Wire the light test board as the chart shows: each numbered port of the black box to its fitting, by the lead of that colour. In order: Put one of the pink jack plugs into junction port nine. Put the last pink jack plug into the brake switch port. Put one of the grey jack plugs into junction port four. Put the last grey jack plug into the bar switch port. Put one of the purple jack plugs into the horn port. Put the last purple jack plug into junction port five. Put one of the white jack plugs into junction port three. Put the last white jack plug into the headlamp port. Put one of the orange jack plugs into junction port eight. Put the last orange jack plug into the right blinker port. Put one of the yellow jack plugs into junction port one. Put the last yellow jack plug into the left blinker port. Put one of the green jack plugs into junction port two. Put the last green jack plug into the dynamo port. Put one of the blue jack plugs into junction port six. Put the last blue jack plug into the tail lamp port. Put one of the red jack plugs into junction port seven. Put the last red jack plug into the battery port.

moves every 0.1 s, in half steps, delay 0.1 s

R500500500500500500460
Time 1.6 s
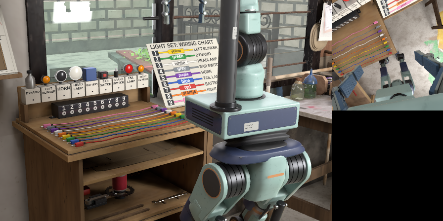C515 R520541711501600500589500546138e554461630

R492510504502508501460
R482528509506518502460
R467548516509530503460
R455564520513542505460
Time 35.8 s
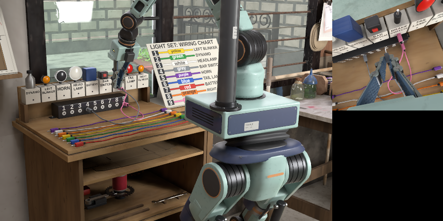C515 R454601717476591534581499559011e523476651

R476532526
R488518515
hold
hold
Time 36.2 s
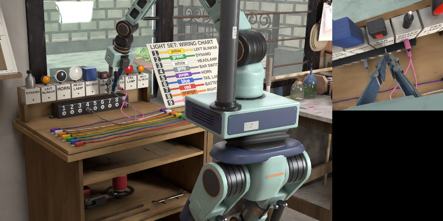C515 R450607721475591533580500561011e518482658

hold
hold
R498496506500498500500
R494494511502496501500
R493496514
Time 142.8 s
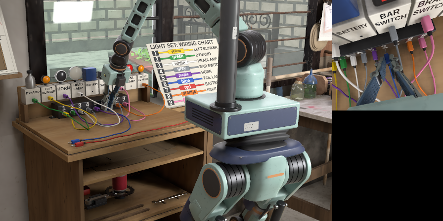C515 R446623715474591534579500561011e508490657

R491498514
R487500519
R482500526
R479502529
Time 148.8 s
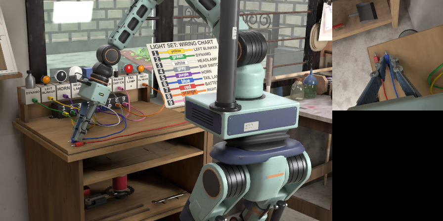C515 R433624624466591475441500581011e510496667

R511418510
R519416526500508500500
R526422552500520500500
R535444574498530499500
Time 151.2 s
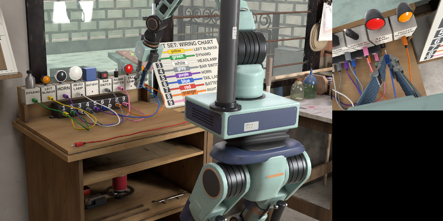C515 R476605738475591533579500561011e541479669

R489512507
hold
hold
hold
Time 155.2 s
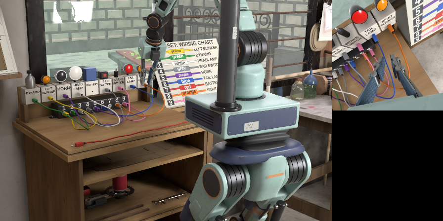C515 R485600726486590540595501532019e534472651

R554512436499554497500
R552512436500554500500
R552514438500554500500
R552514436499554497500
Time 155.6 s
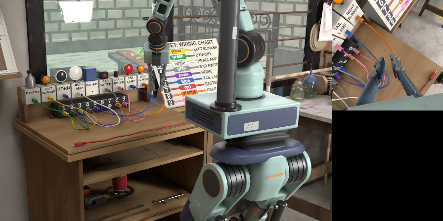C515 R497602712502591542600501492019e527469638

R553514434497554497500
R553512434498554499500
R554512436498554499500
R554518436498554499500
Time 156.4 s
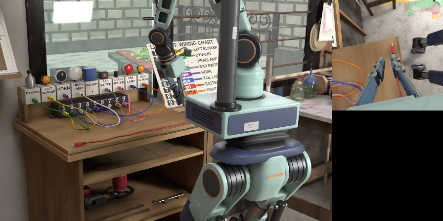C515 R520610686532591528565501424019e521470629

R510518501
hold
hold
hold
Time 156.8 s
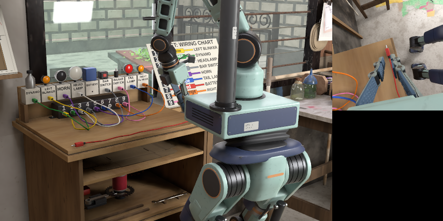C515 R523615686534591525560500420019e517473631

R507514505
R516526508500498500500
R520534509
R516534510
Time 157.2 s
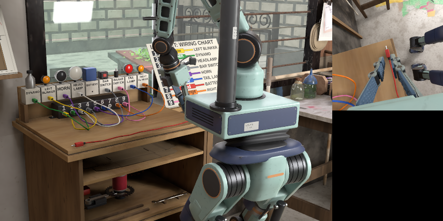C515 R526618687534591526561500421019e513476633

R513530511
R510526508500500500481
R505514504
hold
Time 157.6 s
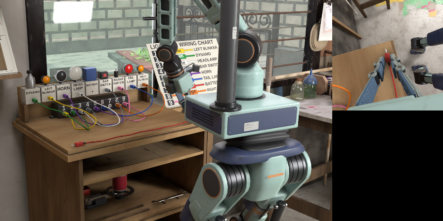C515 R528624688534591525561500421018e509480636

R500500500
hold
hold
R500496500
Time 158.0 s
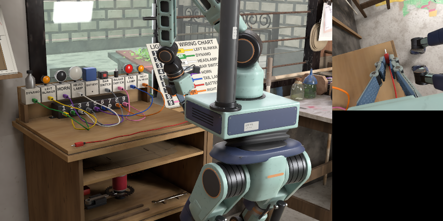C515 R528625689534591526561500421012e508480636

R498474499e529476495
R497448497e556458486
R497424497
R492412499500496500500
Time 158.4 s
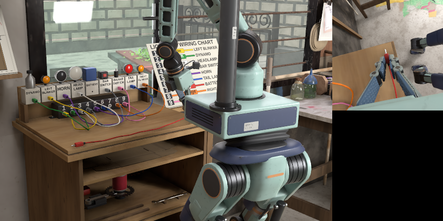C515 R528619688533591526561500421011e514476634

R476410507500486500500
R459418515501476498500
R438440527501462498500
R423464537501452498500
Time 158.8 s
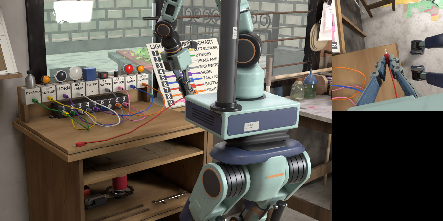C515 R521599690529591530571501430011e535465627

R418482541501446498500
R418490541502446501500
R418494539502446501500
R418494539501444503500
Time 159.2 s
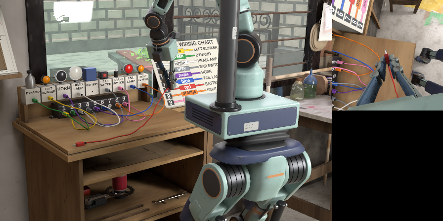C515 R506595698518591538591499458011e533466628

R418494539501446503500
R420494540501446503500
R418494539500446500500
R418492539500446500500
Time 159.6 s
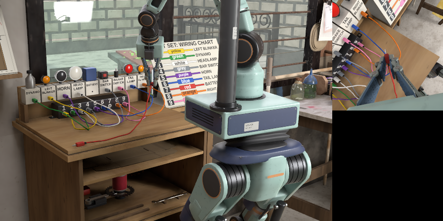C515 R488594706501591542600500498011e530467632

R421492538501448503500
R421494538501446503500
R421504538500446500500
R425518537499450502500
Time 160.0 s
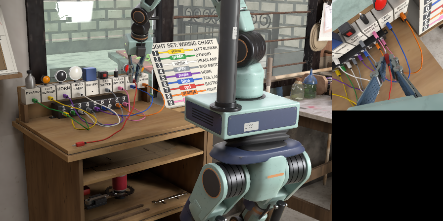C515 R470593714485591539593500537011e529470642

R446546526501466503500
R472572513501482503500
R488586504
R493584502
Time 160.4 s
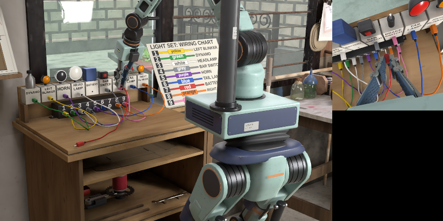C515 R458602720475591534580500560011e525478655

R484568490
R473552480
R476540483
R486536493
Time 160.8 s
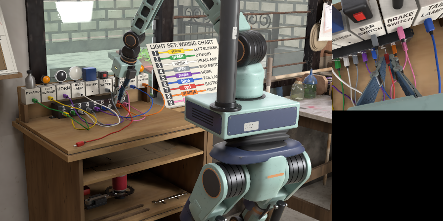C515 R455617719474591534580500561011e515485658

R496522501
hold
hold
hold
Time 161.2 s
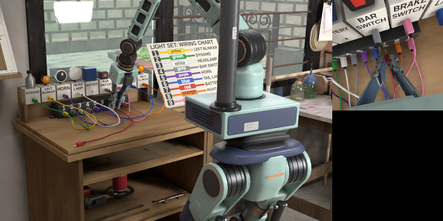C515 R453622718474591534580500560011e510489658

R499500504500498500500
R499500510
R499500510
R497500509
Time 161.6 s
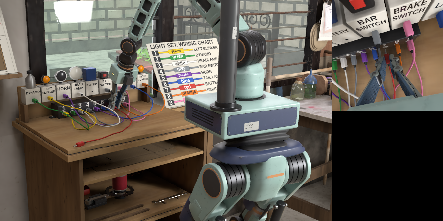C515 R453622719474591534579500561011e511489659

R495500509
R493500513
R491500514
R488498517
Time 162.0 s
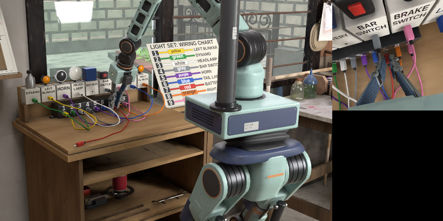C515 R452623721474591533579500561011e511490660

R484498520
R484498520
R484500522501500503500
R484500522
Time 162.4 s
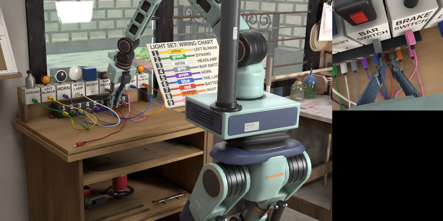C515 R450623723475591533579500561011e511491662

hold
hold
R492500510
R497500503
R499500502
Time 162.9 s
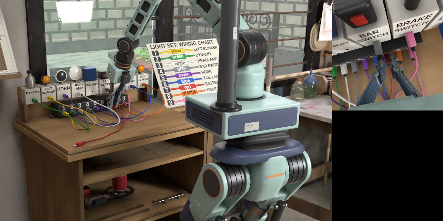C515 R450623723475591533579500561011e511492663

R500500500
hold
hold
R500498500500500500510
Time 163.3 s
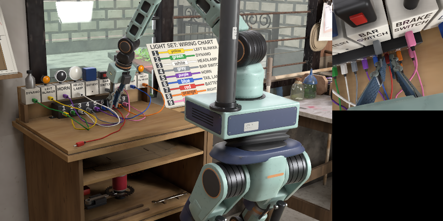C515 R450623723474591533579500561011e511491662

R500498500500500500507
hold
hold
R504488495
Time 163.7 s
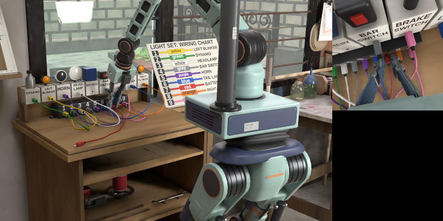C515 R450622723474591533579500561019e511491662

R510466489
R516444480
R519430475
R521424471498498499500
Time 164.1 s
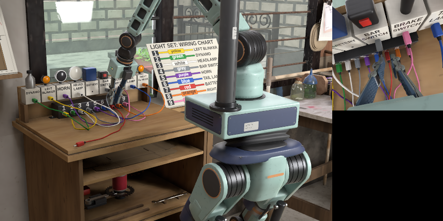C515 R453614720474590534579500561019e517483657

R519424464498496499500
R514438448500486500500
R503466420501468498500
R492490402501456498500
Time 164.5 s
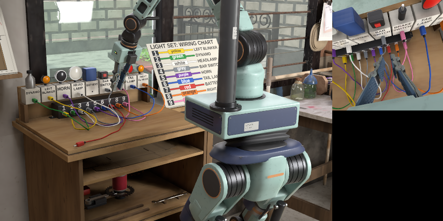C515 R456600712472590532576500565019e526475651

R487504394500450500500
R484512395498448499500
R482516394498446499500
R481514392500446500500
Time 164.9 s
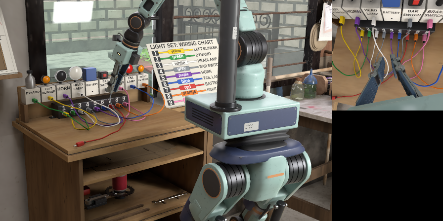C515 R454600690463591521549500587019e533471649

R483512392500446500500
R485514393498446499500e515512537
R484514395498446499500e506516542
R482514394498446499500e497520539
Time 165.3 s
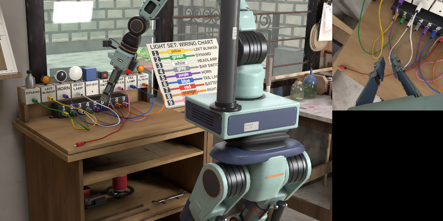C515 R450603664458591503505499600019e536472655

R483514392498448499500e489522537
R485514393498448499500
R485514393498446499500
R482520396497450501500
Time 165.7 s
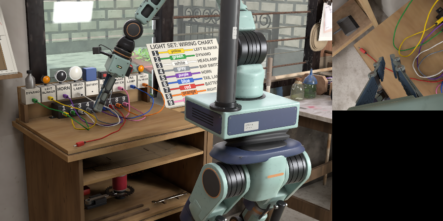C515 R446605641461591486466499594019e532477661

R479532403499456502500
R478538424500466500500
R480540455498482499500
R488530481
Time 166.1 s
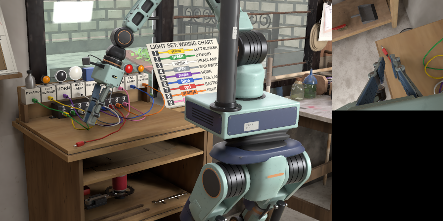C515 R442611623466591476441500581019e523483663

R496514494499498502500
R500502500
hold
hold
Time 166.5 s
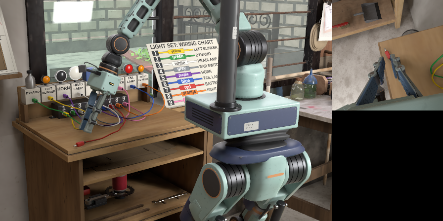C515 R441615621466590474439500579019e519486663

R496508501501488498500
R490516503501474498500
R485526505500468500500
R487534500500470500500
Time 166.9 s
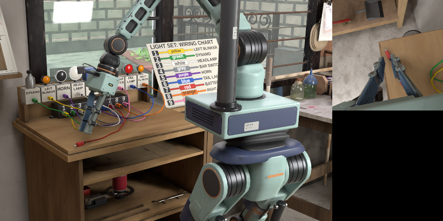C515 R440617621470591471432500573019e518491668

R488538492500482500500
R489534490500494500481
R493520491
hold
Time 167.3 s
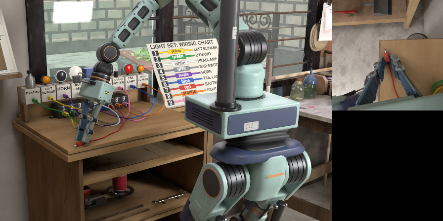C515 R437625620475591467422501562016e512502674

R500500500
hold
hold
R500494500
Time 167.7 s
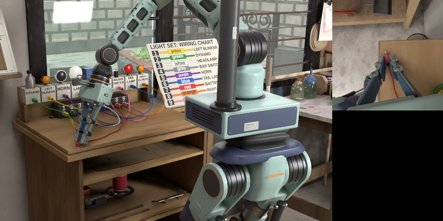C515 R437625619474591467422500562011e512501674

R501472503
R504444506
R507418511500504500500
R507408522500510500500
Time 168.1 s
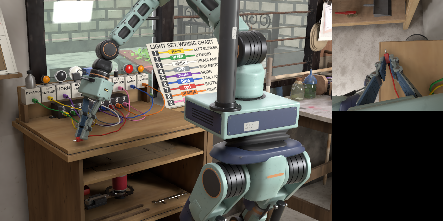C515 R437619620474591467422500563011e515498674

R509418548498526499500
R509436571498542499500
R506460585498554499500
R505482589500556500500
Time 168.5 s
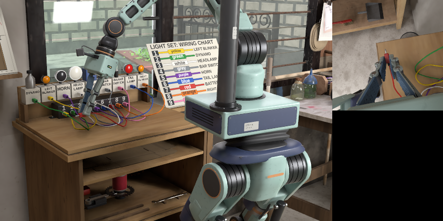C515 R439602630468591473435500576011e529486671

R504494591500558500500
R505494589500558500500
R505494587502556501500
R505494589502556501500
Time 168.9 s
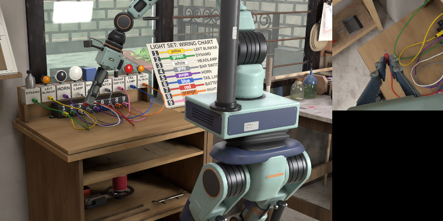C515 R440599649459591488474501596011e535477663

R506494591500558500500
R507494589500558500500
R507494589502558501500
R507494587503558499500
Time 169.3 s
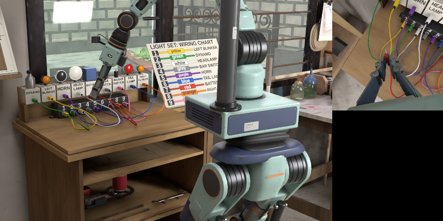C515 R441598669458591506516501599011e533473654

R507492587501556498500
R506494591500558500500
R503500592502558501500
R497508592503552499500e454524499
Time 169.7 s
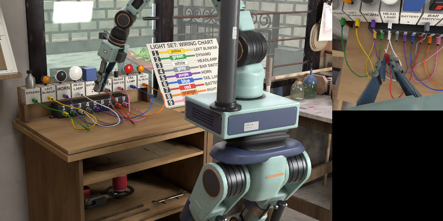C515 R443597691466591525561501579011e525474647

R485524584501538498500
R477538572500524500500
R475542553502512501500
R477536534
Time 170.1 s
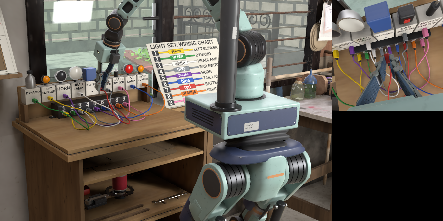C515 R440601707474591532578500562011e517480651

R486522516
hold
hold
hold
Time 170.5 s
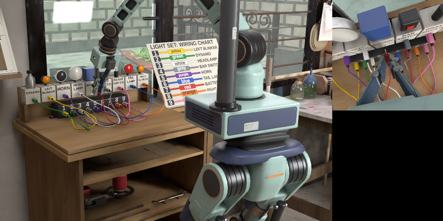C515 R437606712474591533579500561011e513485654

hold
R497500509
R492500516502502501500
R492502516
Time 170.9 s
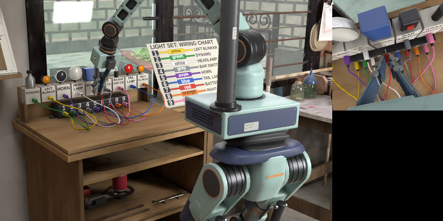C515 R437606712474591533579500561011e513485654

R492502512
R491500514
R488500517499500502500
R486500521
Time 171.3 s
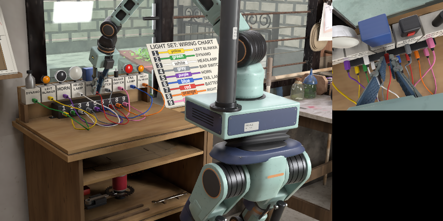C515 R435606715475591534580499561011e511487656

R486500521
R484502522
R484502520
R488502517
